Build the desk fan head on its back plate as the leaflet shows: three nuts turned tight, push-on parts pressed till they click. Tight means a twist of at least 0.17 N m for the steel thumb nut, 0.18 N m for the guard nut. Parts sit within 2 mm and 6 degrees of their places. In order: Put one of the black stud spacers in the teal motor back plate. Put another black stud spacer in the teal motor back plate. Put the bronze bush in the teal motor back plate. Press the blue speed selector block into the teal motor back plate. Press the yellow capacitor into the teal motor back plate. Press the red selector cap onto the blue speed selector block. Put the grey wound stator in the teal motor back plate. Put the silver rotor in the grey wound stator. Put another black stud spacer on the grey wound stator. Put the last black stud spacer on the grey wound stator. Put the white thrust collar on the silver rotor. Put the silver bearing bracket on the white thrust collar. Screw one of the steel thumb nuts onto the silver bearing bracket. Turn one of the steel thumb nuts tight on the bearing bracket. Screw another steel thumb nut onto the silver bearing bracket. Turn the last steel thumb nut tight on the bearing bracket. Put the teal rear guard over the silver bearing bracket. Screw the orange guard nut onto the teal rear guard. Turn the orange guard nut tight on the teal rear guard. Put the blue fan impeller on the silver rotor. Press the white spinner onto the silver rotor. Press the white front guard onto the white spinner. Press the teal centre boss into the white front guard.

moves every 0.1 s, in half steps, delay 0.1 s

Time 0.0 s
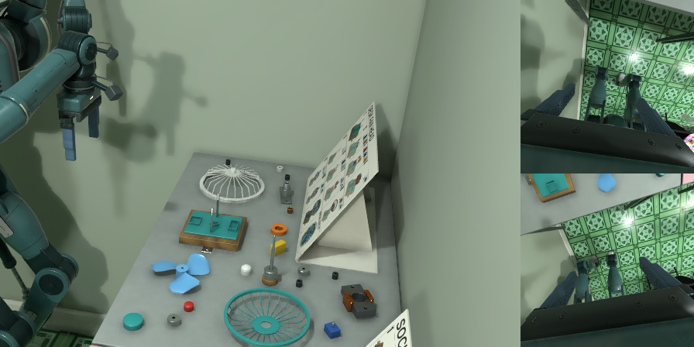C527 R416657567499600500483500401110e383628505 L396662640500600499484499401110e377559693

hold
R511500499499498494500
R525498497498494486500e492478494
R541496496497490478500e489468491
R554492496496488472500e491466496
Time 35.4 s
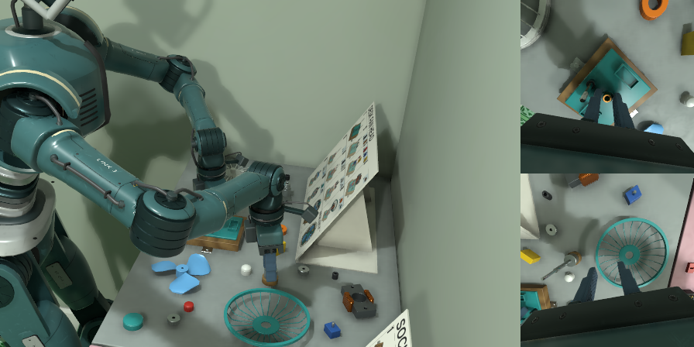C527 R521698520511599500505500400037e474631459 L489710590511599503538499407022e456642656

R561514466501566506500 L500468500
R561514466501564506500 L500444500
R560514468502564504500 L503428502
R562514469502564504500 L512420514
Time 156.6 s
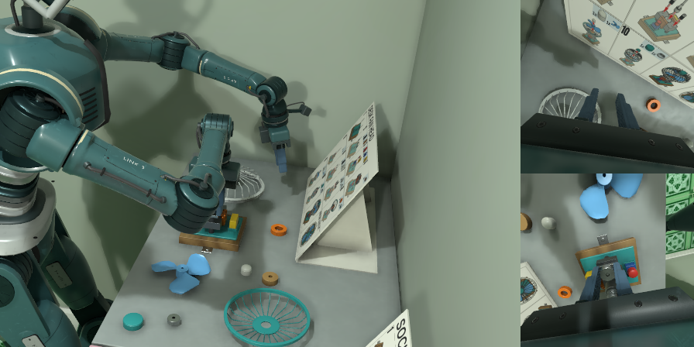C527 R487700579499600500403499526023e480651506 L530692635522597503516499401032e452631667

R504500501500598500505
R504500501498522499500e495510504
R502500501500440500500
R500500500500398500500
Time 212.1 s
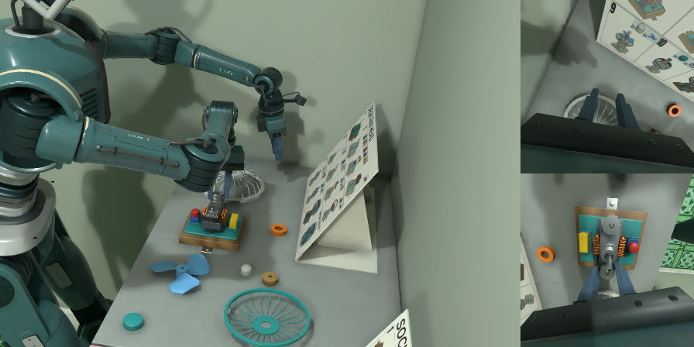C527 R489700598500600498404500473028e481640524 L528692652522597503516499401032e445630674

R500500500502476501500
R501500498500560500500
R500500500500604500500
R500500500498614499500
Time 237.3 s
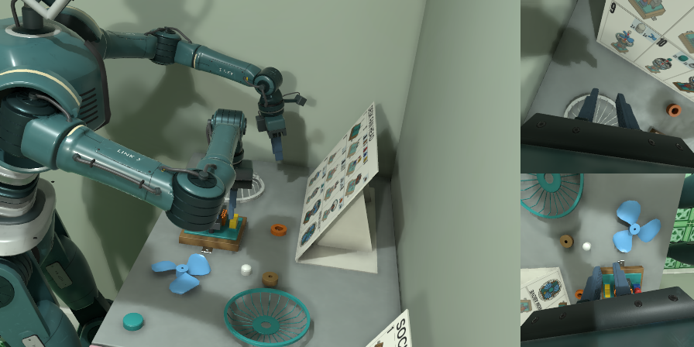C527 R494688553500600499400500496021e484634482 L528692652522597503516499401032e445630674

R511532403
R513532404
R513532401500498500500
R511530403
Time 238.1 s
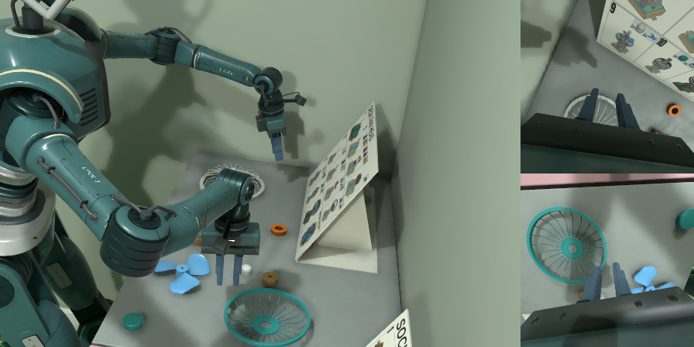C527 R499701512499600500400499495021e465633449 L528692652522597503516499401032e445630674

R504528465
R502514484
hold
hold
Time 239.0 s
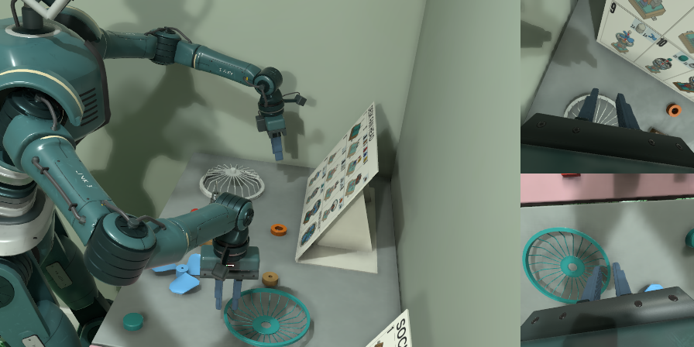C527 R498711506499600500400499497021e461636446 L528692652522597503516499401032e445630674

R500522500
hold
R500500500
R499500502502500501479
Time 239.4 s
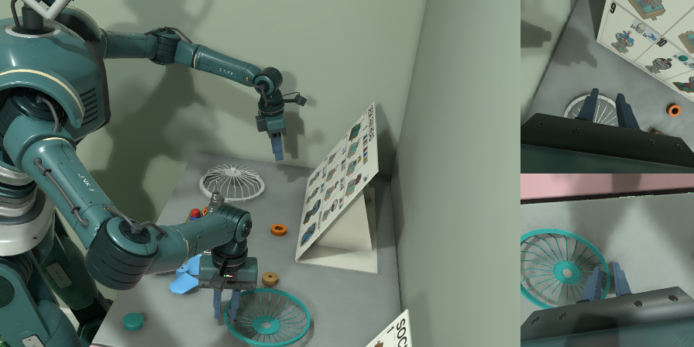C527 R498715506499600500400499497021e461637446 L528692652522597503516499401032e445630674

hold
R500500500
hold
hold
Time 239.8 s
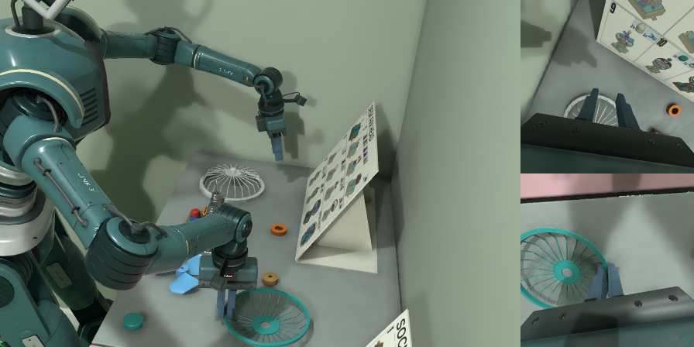C527 R498715506499600500400499497005e461637446 L528692652522597503516499401032e445630674

hold
R503492500
R502482504500498500500
R497462520500488500500
R491448538500476500500
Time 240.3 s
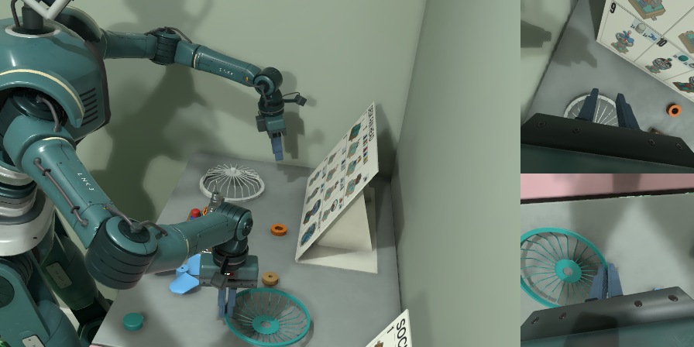C527 R498712507499600500400499495005e461636446 L528692652522597503516499401032e445630674

R487442553500468500500
R485446559500466500500
R484448561500464500500
R484450561500464500500
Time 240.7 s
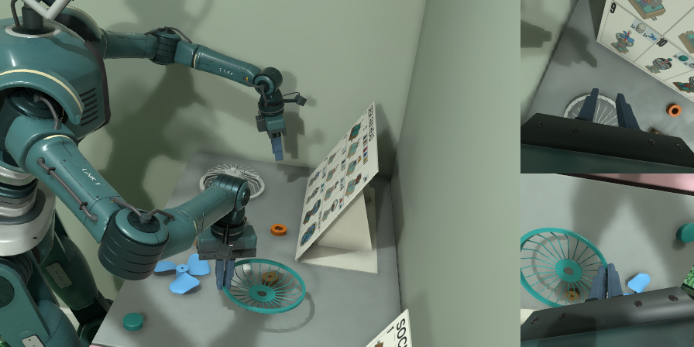C527 R496702517499600500403499476005e466635450 L528692652522597503516499401032e445630674

R485452562500464500500
R485454562500464500500
R484452561500464500500
R482452559500464500500
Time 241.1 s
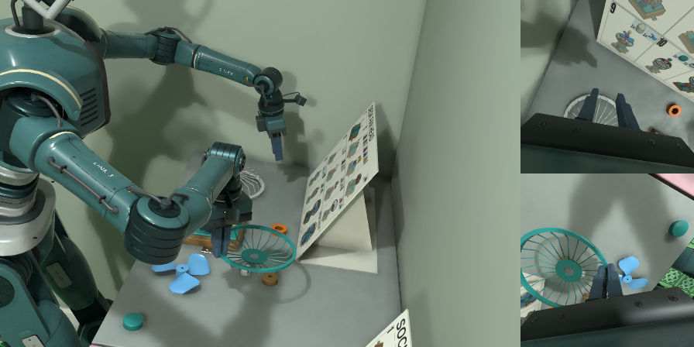C527 R492690531499600500415499448005e475632460 L528692652522597503516499401032e445630674

R481452561500466500500
R483452562502466501500
R485452562502464501500
R484452561500464500500
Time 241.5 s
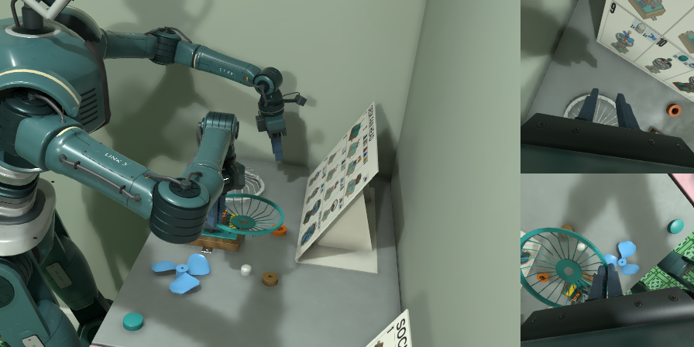C527 R489680544498600500431499428005e481629471 L528692652522597503516499401032e445630674

R484452561501464498500
R484452561501464498500
R484454561500464500500
R484462561500466500500
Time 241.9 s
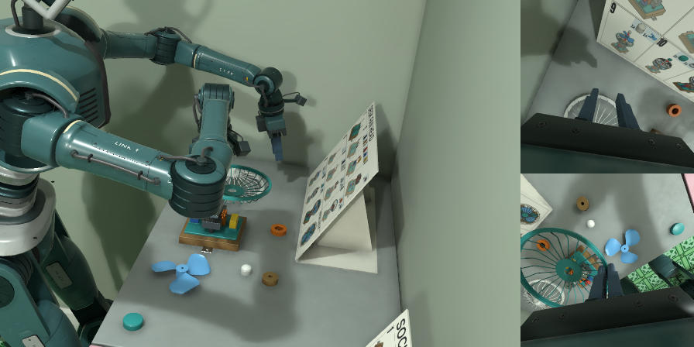C527 R486670557499600500453499412005e487624485 L528692652522597503516499401032e445630674

R485490559502468501500
R487520550502470501500
R491544531500480500500
R495550514
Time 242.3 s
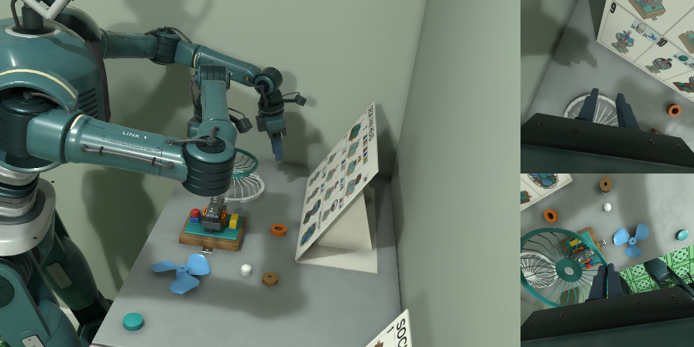C527 R483669567498600500472499404005e488623493 L528692652522597503516499401032e445630674

R499532504501498498500
hold
R500500500
hold
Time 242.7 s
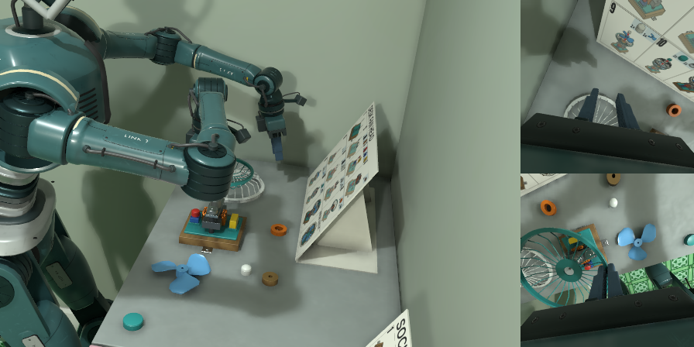C527 R482676569499600500476499403005e488627495 L528692652522597503516499401032e445630674

R500502500
R500516500503502500500
R500530500506502499500
R500532497507502498500
R498528499507502498500
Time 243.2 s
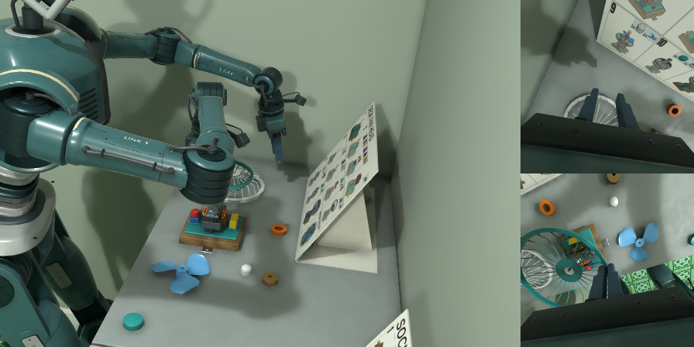C527 R482680569499600502475502403005e487630493 L528692652522597503516499401032e445630674

R500520500
R500514500
R500512500
R500510500503500500500
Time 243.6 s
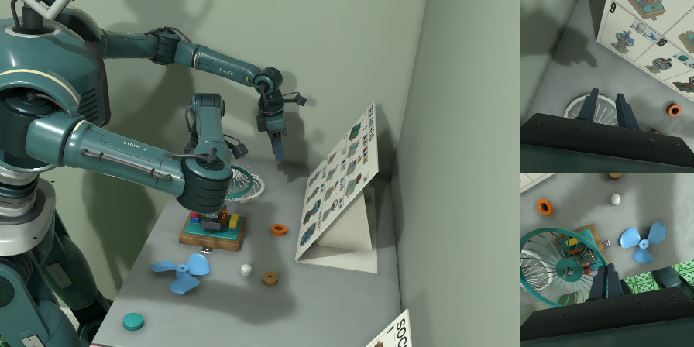C527 R482683569500600504474504404005e487631492 L528692652522597503516499401032e445630674

R500506500
hold
hold
R500504500
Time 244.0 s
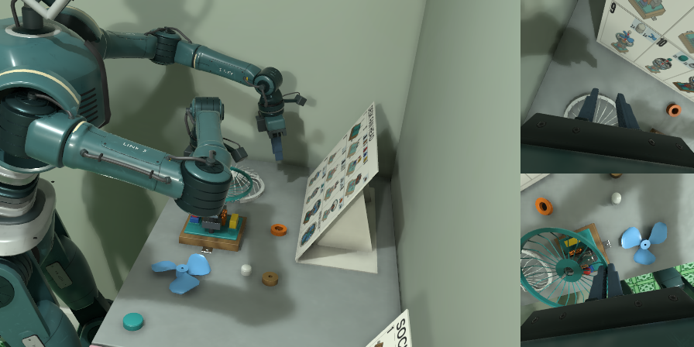C527 R482685569500600505474505404005e486632491 L528692652522597503516499401032e445630674

R500510500497500500500
R500512500
R500512500
hold
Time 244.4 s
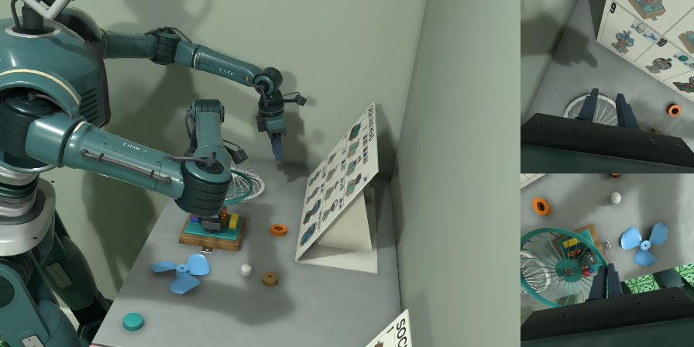C527 R482687569500600504474504404005e486633492 L528692652522597503516499401032e445630674

hold
hold
R500504500
R500510500
R498512499
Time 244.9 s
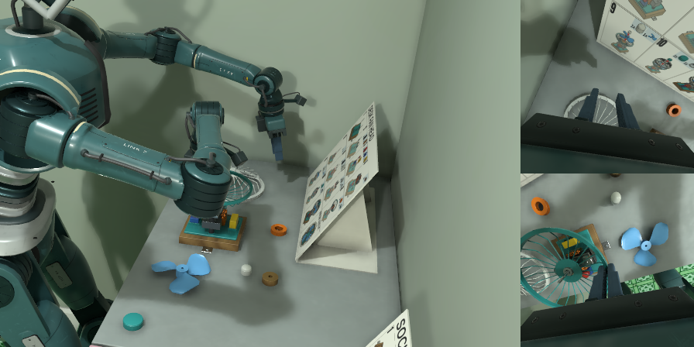C527 R482688569500600504474504404005e486633492 L528692652522597503516499401032e445630674

R498512499
hold
R500502500500500500500
R500500500
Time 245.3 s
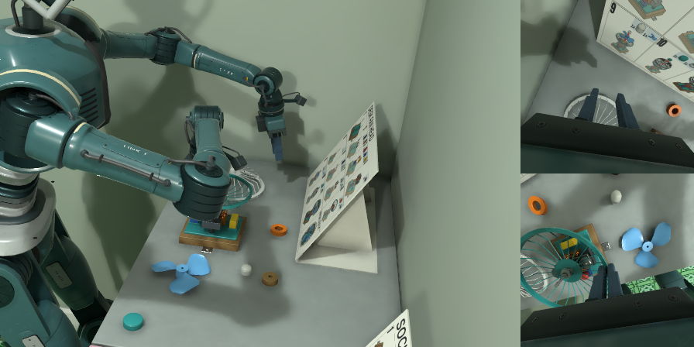C527 R482690569500600504474504404005e486635492 L528692652522597503516499401032e445630674

hold
R500500500500500500515
R500500500500500500508
hold
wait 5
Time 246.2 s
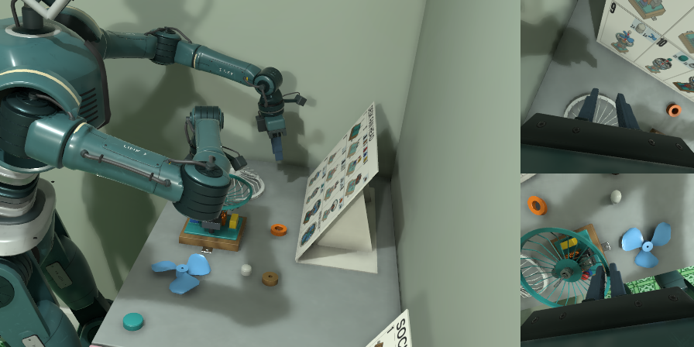C527 R482690569500600504474504404013e486635492 L528692652522597503516499401032e445630674

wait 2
R500484500 L501504478499492502523
R501472496 L501510456499482504500
R506476469498500496500 L502516431500476507500
R510492437495500494500 L502518418498470509500
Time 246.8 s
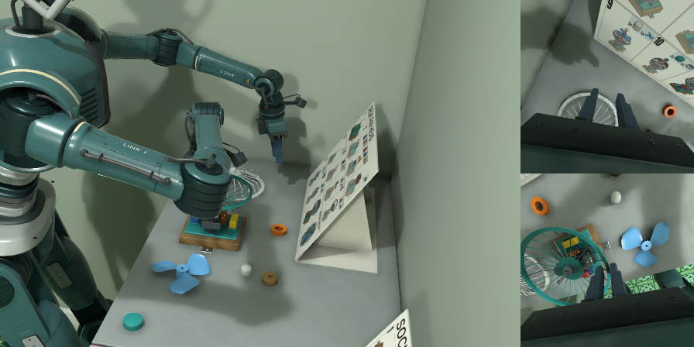C527 R482687568500600504474504404013e486633492 L528693648521598503522499402032e447631672

R514508415494500491500 L501520410496468509500
R516518407494500491500 L501520410496468509500
R517524402494500491500 L504522410496466509500
R517524402493500490500 L504520410496466509500
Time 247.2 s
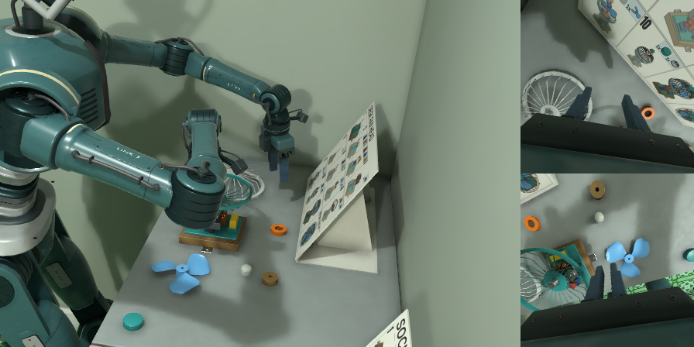C527 R485688553506600501474503404013e483631477 L528698630513599504543498410055e455634662

R516526404493502490500 L504520410494468508500
R515524408494502491500 L502520408495468506500
R513520424495500494500 L501522410495468506500
R510514444495500494500 L503524414494470505500
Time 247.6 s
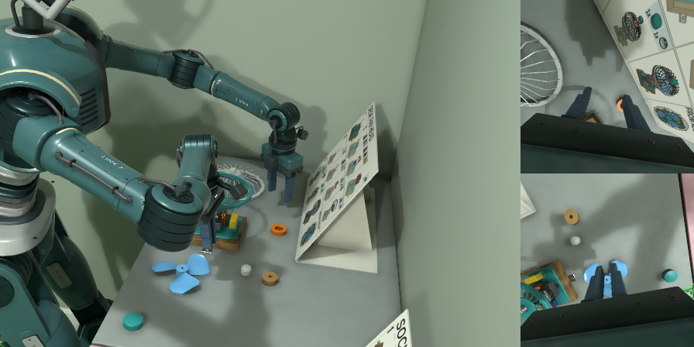C527 R488693532513599497473501404013e475631460 L529702611506600503564498423055e463637648

R505506474 L503526437494476505500
R502502491 L502526458495484504500
L500518480
hold
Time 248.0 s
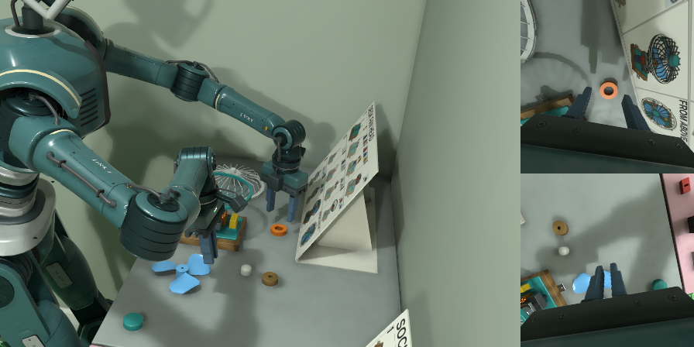C527 R489695525516599495473499404013e471630455 L530707597501600499577498436055e466640637

hold
hold
hold
L502518501
L502538501
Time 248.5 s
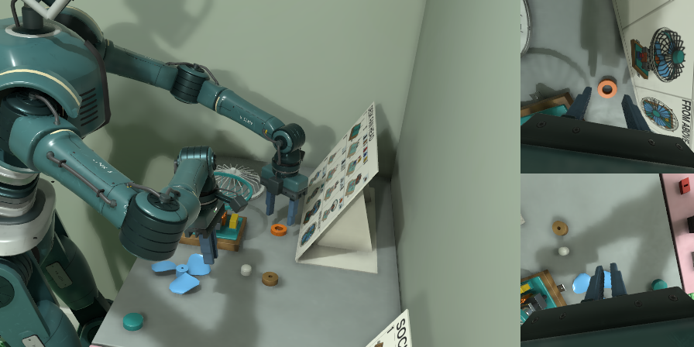C527 R489695525516599495473499404013e471630455 L529708596502600499577498436055e466641636

L500544500
L500536500
L500522500
hold
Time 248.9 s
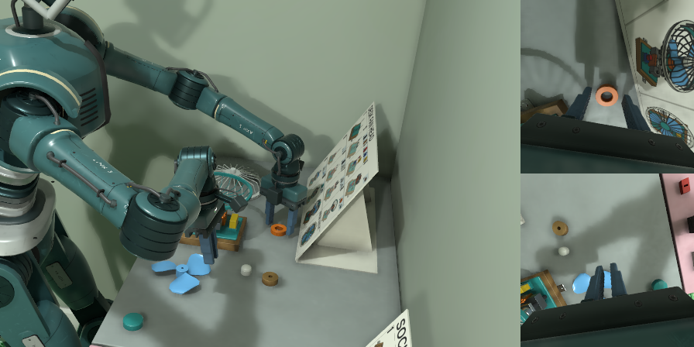C527 R489695525516599495473499404013e471630455 L530717596501600499577498436055e466644633

hold
L500500500501500498460
L500500500500500500460
L500500500500500500460
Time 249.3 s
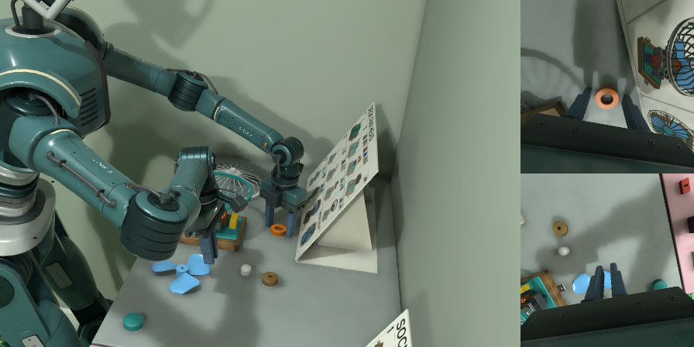C527 R489695525516599495473499404013e471630455 L530717596502600499577498436047e466644633

L500500500500498500460
L500500500500500500490
L500500500502500501490
L500500500500500500490
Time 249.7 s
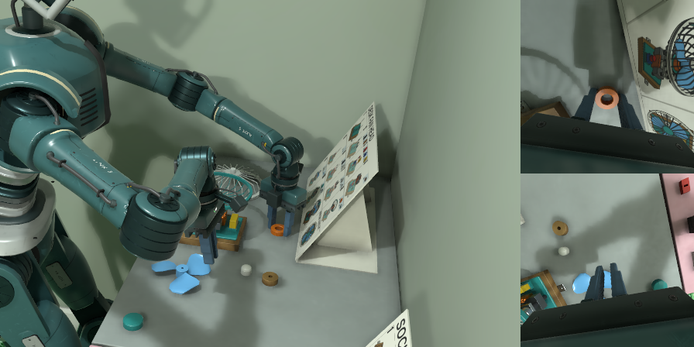C527 R489695525516599495473499404013e471630455 L530717596502600499577498436039e466644633

L500500500500500500500
L500500500
hold
hold
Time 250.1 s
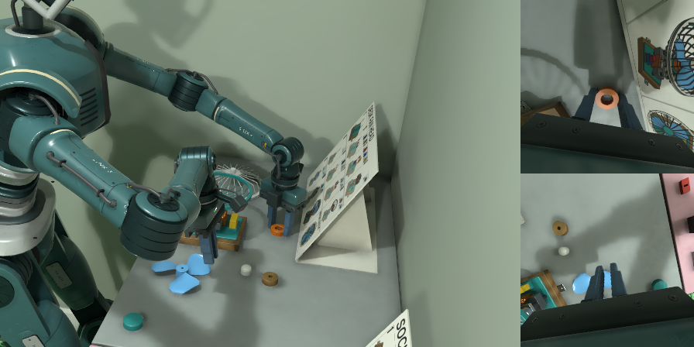C527 R489695525516599495473499404013e471630455 L530717596502600499577498436039e466644633

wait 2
L500492500
L500480500
L502452501
L502426501
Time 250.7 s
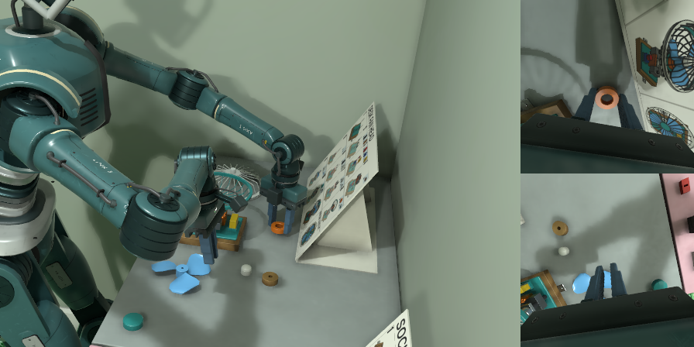C527 R489695525516599495473499404013e471630455 L530714596502600499577498436039e466644633

L500406500
L496400499
L478402496
L456412494
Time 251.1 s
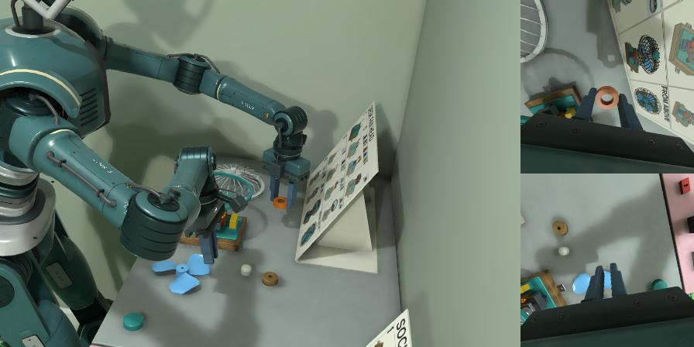C527 R489695525516599495473499404013e471630455 L528692596502600499577498436039e467633641

L434432490500498500500
L419448488
L407462487500498503500
L403470486500496503500
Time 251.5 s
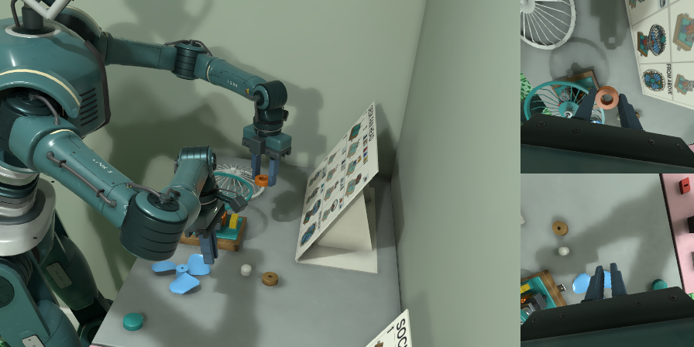C527 R489695525516599495473499404013e471630455 L514681594503600500577497437039e464630649

L399478483
L404484484
L423498486499498502500e484516518
L446510491
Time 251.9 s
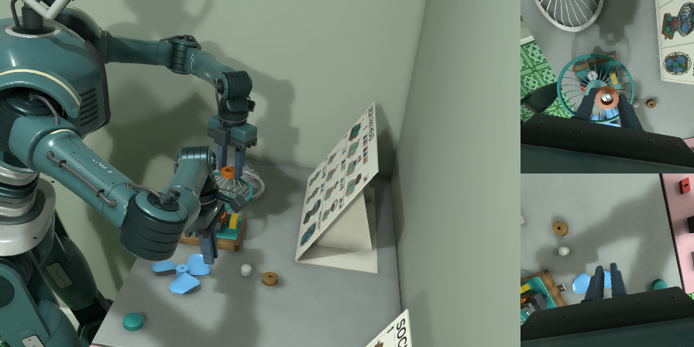C527 R489695525516599495473499404013e471630455 L494676591502600500579498438039e460630657

L474512495
L491506498
L498502499
hold
L500504500
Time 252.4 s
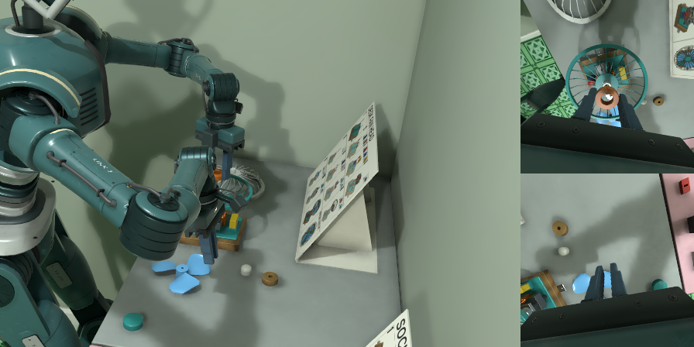C527 R489695525516599495473499404013e471630455 L489678590502600499579498439039e458632659

L500518500
L500532500
L498534499
L500528500
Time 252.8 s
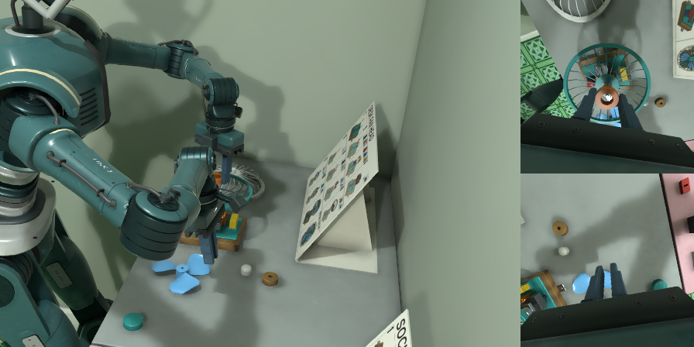C527 R489695525516599495473499404013e471630455 L489683590502600499579498439039e457635658

L498522499
L500516500
L500510500
L500508500
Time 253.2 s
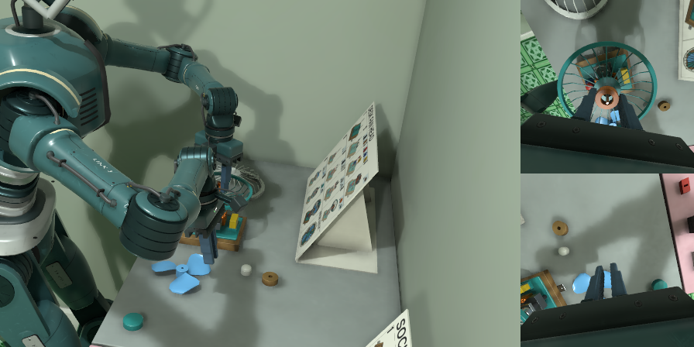C527 R489695525516599495473499404013e471630455 L489687590502600499579498439039e457636658

L500506500
hold
hold
hold
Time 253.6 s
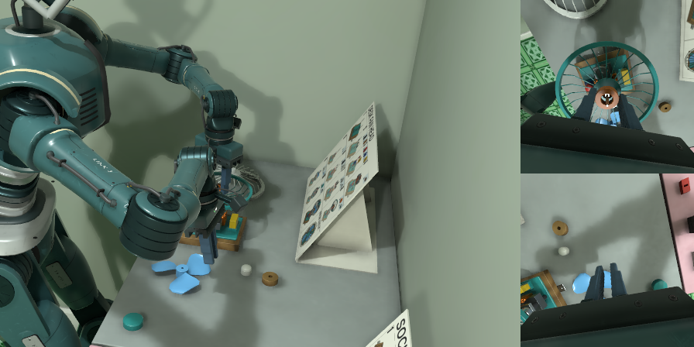C527 R489695525516599495473499404013e471630455 L489688590502600499579498439039e457637658

L500502500
L501506498
L501512498500500503500
L500512500
L500512500500500500500
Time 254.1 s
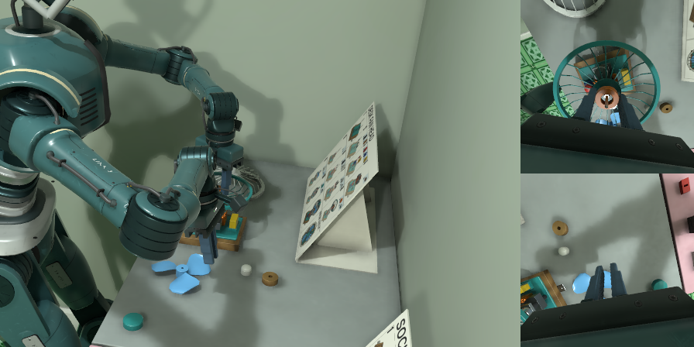C527 R489695525516599495473499404013e471630455 L489690590500600499579499439039e457637658

L500512500
L500508500
hold
hold
L500500500
